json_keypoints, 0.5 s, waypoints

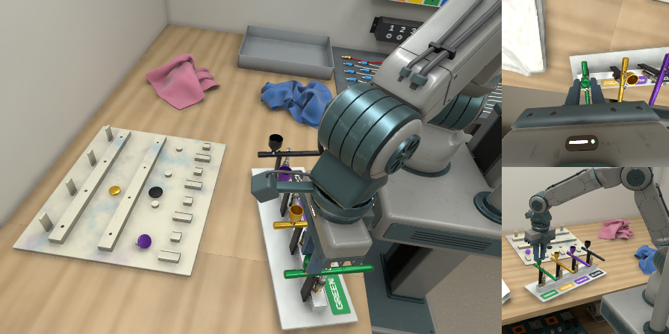R 349 408 946, 0 0 -100, 26 -97 0, 19. Base. Camera 441 654 1341, 3 -72 -70, -99 -13 9
{"arm": {"points": [348.8, 407.5, 1066.1, 343.7, 426.6, 946.2, 353.8, 389.1, 946.1]}, "base": [0.0, 0.0, 0.000]}

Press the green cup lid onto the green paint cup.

{"arm": {"points": [349.2, 407.8, 1058.2, 346.5, 417.8, 938.2, 351.7, 398.5, 938.2]}}
